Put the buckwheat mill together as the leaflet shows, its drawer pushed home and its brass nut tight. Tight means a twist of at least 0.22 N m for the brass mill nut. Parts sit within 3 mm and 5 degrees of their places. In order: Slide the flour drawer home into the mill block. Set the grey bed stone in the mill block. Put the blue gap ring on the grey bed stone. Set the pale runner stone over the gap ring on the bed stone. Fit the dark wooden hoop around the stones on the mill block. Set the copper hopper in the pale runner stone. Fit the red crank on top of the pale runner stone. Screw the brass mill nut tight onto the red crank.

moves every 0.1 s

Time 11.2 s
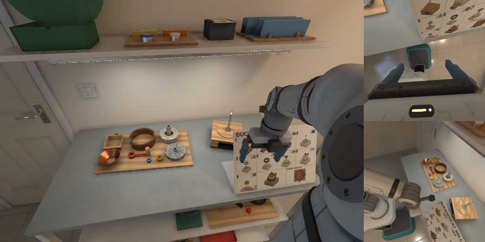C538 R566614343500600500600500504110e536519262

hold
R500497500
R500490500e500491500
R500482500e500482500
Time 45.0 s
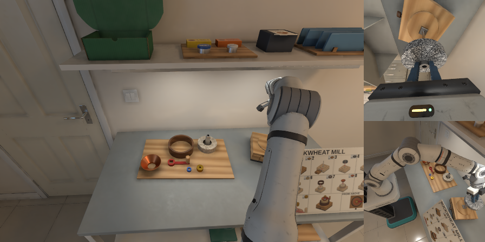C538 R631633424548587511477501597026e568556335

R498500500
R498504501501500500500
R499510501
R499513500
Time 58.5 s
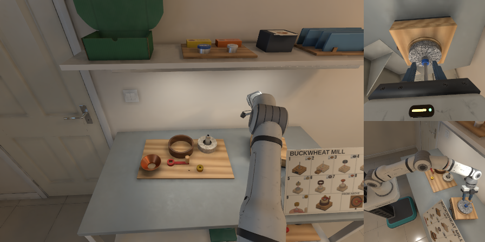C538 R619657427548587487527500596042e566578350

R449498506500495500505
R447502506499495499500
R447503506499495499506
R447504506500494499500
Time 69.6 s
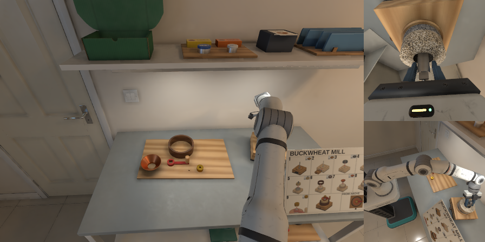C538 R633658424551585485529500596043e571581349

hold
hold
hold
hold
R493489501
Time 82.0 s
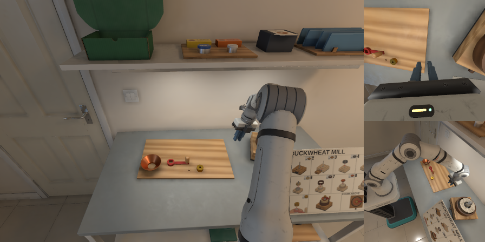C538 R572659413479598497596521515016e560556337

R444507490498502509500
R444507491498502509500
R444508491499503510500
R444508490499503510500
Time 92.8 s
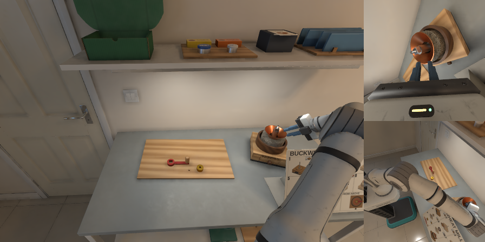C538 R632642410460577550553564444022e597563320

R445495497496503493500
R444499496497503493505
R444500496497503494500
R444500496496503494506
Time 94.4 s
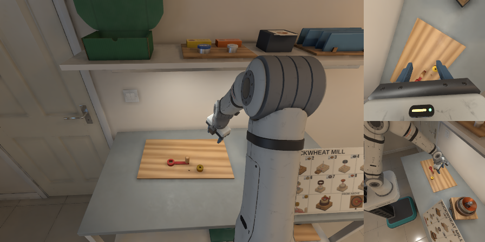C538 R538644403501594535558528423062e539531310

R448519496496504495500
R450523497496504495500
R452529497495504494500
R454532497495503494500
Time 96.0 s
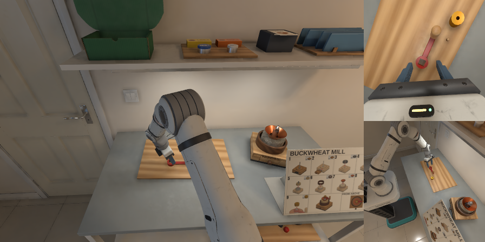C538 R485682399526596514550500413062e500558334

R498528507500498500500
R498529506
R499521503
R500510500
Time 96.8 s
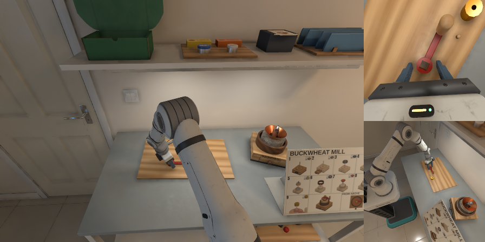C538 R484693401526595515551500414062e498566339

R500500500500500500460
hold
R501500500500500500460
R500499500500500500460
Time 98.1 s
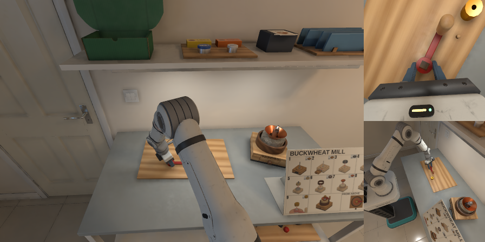C538 R484692401525596515551500414041e498566339

R502478500
R511467500
R522464500500501500500
R536467500500502500500
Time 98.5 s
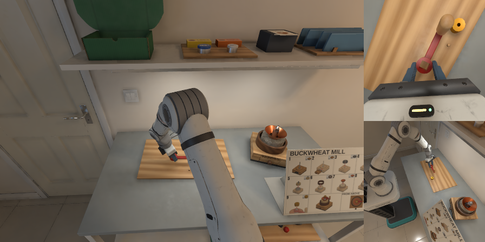C538 R490679401525596515550501414041e502557334

R547472500500503500500
R552475501500503499500
R553476501500503499500
R552476501499503499500
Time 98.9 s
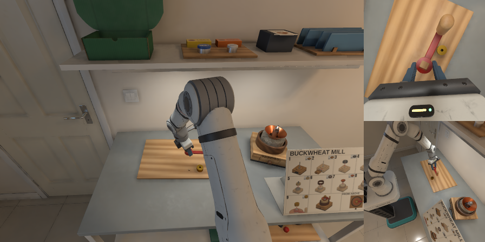C538 R511669402526596514547501412041e515548330

R552476500499503500500
R552476501500503500500
R553476500500502499500
R552476501500503499500
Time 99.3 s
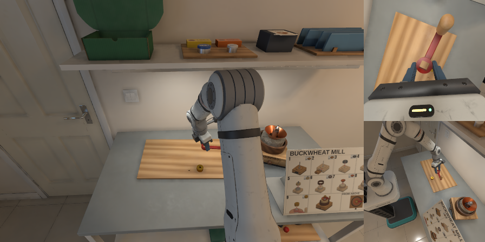C538 R533659402526596513544500410041e527542326

R552476501500503499500
R552476501500503499500
R552475501500503499500
R552475501
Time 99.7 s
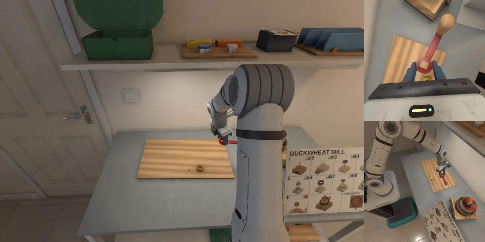C538 R555649403527596512540500408041e537538321

R552476501500503500500
R552476500500503500500
R552476501500503499500
R553477502500503499500
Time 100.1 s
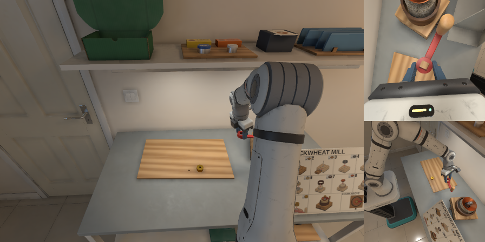C538 R577639403527596511536500407041e546536318

R553480505500503499500
R554484509500503499500
R554489512500503499500
R554495517500504500500
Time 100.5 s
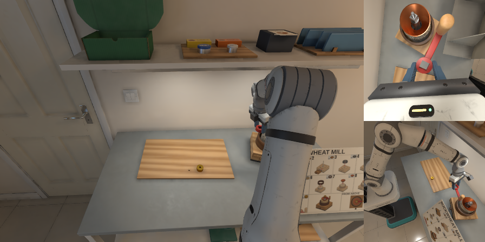C538 R600633407527596509532500405041e555539320

R553500522500505500500
R551505526500506499500
R549508527500505499500
R548510528501505499500
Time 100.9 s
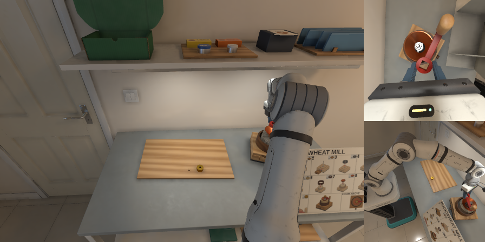C538 R621636418528596507525500403041e567551331

R545510527501505499500
R529506517
hold
R500497500
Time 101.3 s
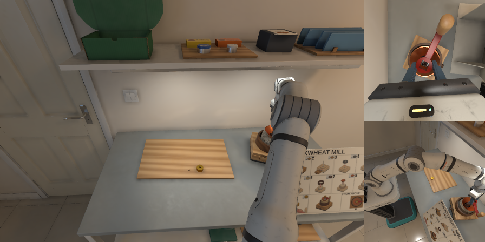C538 R631638424528596506521500402041e574564338

hold
hold
hold
R499499499
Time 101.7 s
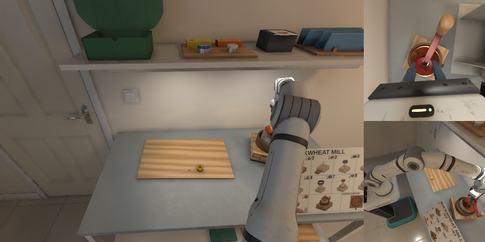C538 R631638424529596507521500402041e574564338

hold
R499499499
hold
hold
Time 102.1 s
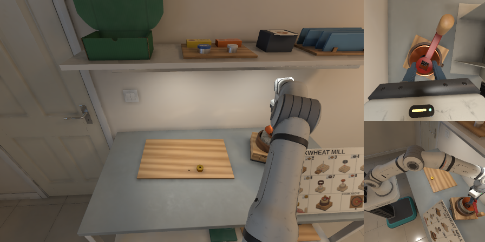C538 R631638424529596507521500402041e574563338

R500499500
hold
R501500500
R501503500
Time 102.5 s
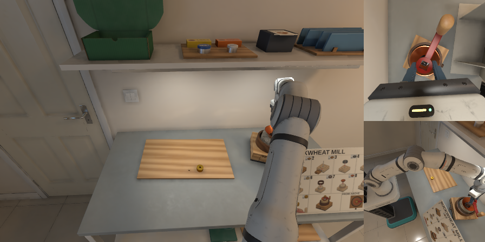C538 R631638424529596507521500402041e574564338

R501507500
R501510500
R501512500499500499500
R501514500
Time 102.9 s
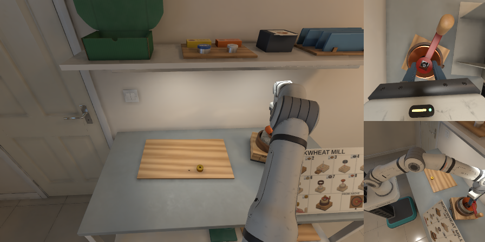C538 R631643424529596506521500402041e574565339

R500514501
R500512500
R499511499
R500514500
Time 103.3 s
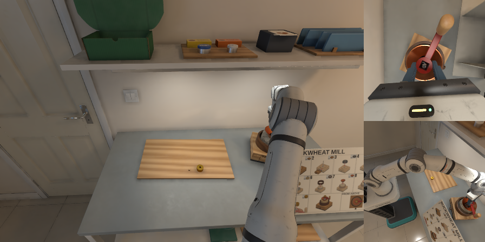C538 R631648424529595506521500402041e575567340

R501509501
R500503500
hold
hold
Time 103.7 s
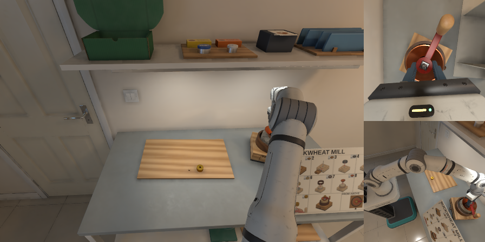C538 R631649425530595506521500402041e575567340

R500502500500499500500
R500502500500497500500
hold
hold
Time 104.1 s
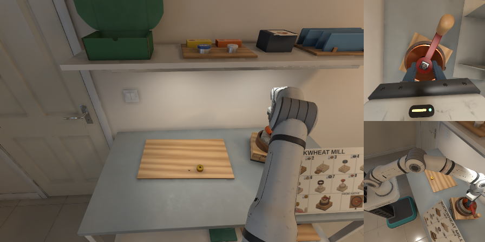C538 R631649425530595507523500403041e575567340

R500501500500500501515
R500499500
hold
hold
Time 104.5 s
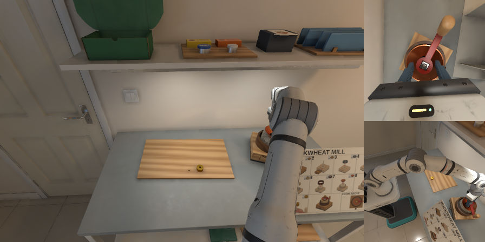C538 R631649424529596507523500403056e575567340

hold
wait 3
R501500500
hold
hold
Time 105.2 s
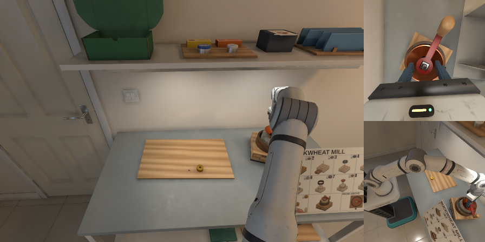C538 R631649424529596507523500403056e575567340

hold
R496487499
R490477498500499500500
R477478494500495501500
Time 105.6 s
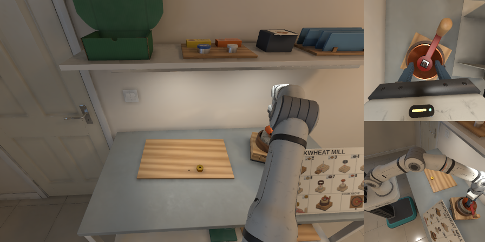C538 R629644424529595507524500403056e574564338

R465490489499492502500
R456504487498488503500
R450514486498486504500
R448520485498485505500
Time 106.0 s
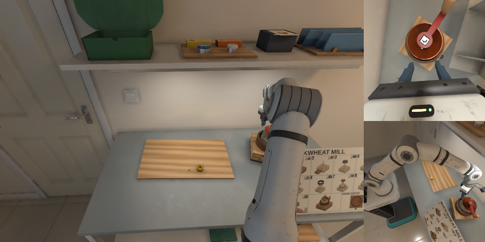C538 R612645419524597510539500408056e566553333

R448521484498484504500
R449521484498484504500
R449520484497485504500
R449521484497485504500
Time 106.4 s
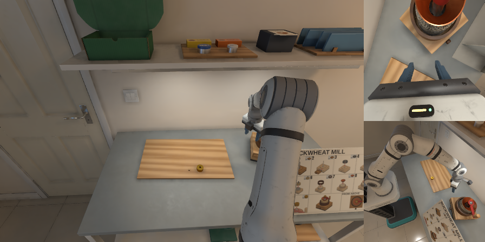C538 R591653413516598511558500419056e558547330

R448521484497485504500
R449520484497485504500
R449520484497485504500
R449521484497484503500
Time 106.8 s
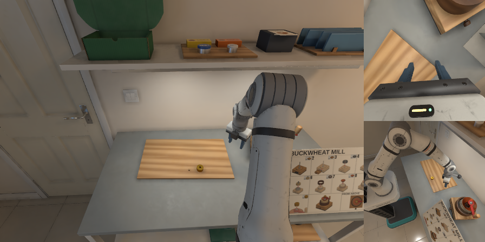C538 R569662406509599510575500434056e550545329

R449521484496484503500
R449520484496485503500
R450521484496485503503
R450521483496485503500
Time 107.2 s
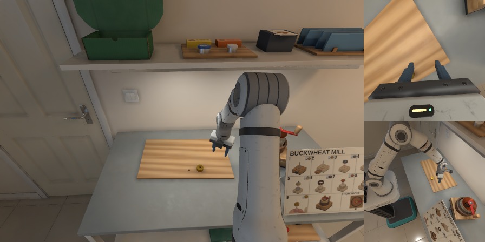C538 R548671399504600506588500452056e542545331

R449521483496485502500
R449520483496485502500
R453519484496486502500
R471512490497491502500
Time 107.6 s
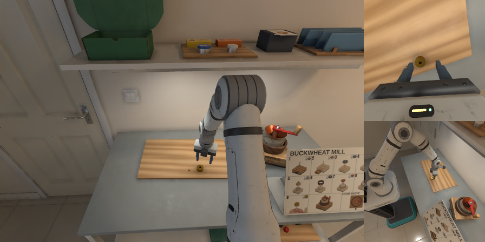C538 R527680392501600501596500472059e532548334

R489504496499496501500
hold
hold
R501516500
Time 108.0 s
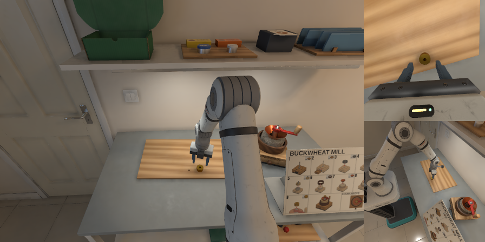C538 R524681391500600500597500476059e530548334

R502531500500501500500
R501532500
R500521500
R500510499
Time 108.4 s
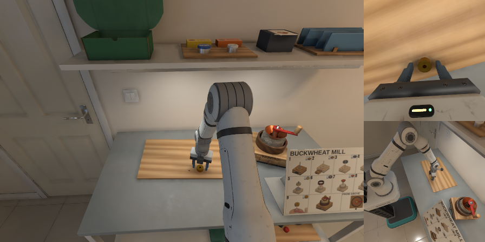C538 R525692391500600500597500475059e530555340

hold
hold
R500500500500500500460
R500500500500500500460
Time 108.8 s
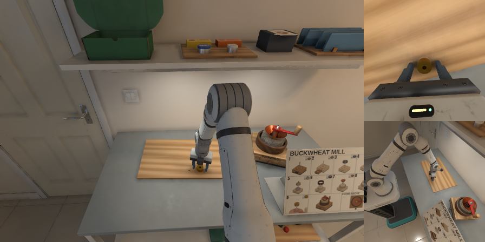C538 R525693391500600500597500475059e530556341

R500500500500500500460
R500499500500500500460
R500499500500500500460
R500499500500500500463
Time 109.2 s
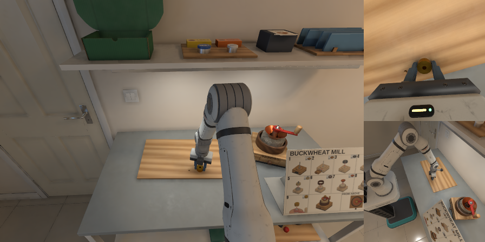C538 R525693391500600500597500475037e530556341

hold
hold
R500489500
R501478500500499500500
R508468502500496500500
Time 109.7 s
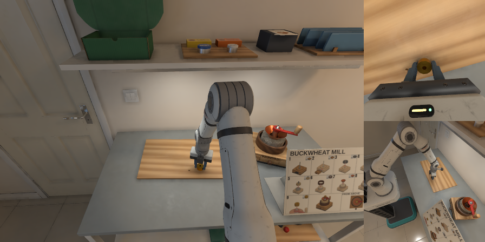C538 R525689391500600500597500475036e530553338

R518465504500492500500
R531469509500487500500
R540476512500483500500
R544480514500481500500
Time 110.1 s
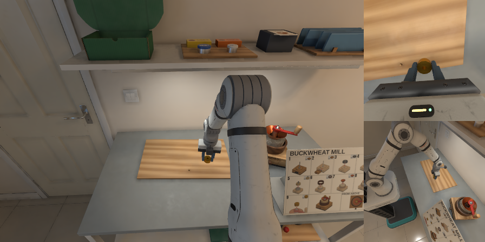C538 R536676395500600500600500493036e537547333

R545480514500480500500
R545479514500480499500
R545479513500480499500
R544480513500480500500
